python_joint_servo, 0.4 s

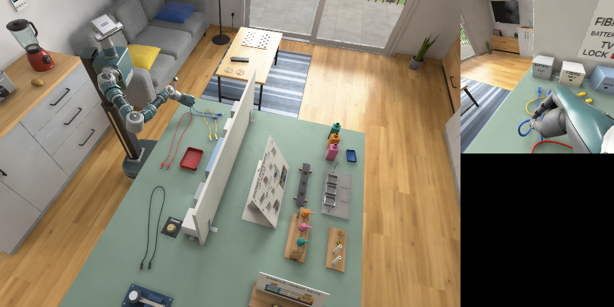R joints 75 47 -90 122 33 -58 110, 525 -3 969, 10 53 -84, 98 -18 0, 0, tips 15 37 125, 16 52 126, 6 45 63, -10 43 56, -22 42 51. Torso joints 720. Base. Camera 979 -1403 2289, -8 59 -80, 99 12 -1
arm.servo_j([1.302, 0.825, -1.576, 2.123, 0.575, -1.011, 1.928])
arm.gripper.move(0.000)
arm.move_thumb(0.015, 0.037, 0.125)
arm.move_index(0.016, 0.052, 0.126)
arm.move_middle(0.006, 0.045, 0.063)
arm.move_ring(-0.010, 0.043, 0.056)
arm.move_little(-0.022, 0.042, 0.051)
torso.move(0.720)
base.move(0.000, 0.000, 0.000)

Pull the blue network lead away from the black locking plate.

arm.servo_j([1.171, 0.822, -1.634, 2.207, 0.351, -1.055, 2.053])
arm.move_thumb(0.017, 0.057, 0.117)
arm.move_index(0.020, 0.032, 0.117)
arm.move_ring(-0.010, 0.042, 0.056)
arm.move_little(-0.021, 0.041, 0.051)
torso.move(0.718)
